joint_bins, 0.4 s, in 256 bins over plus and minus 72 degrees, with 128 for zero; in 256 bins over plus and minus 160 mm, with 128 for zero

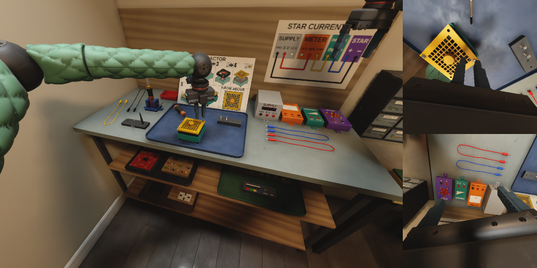R joints -14 122 23 96 121 -92 17, 672 -586 1146, 0 0 -100, 0 100 0, 110. L joints 104 22 -100 100 102 -84 -90, 733 -71 900, 0 0 -100, 23 -97 0, 18. Torso joints 490. Camera 147 -14 1261, 78 -8 -62, -11 -99 0

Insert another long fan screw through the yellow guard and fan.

128 128 128 128 128 128 128 255 130 115 123 113 133 132 204 42 127
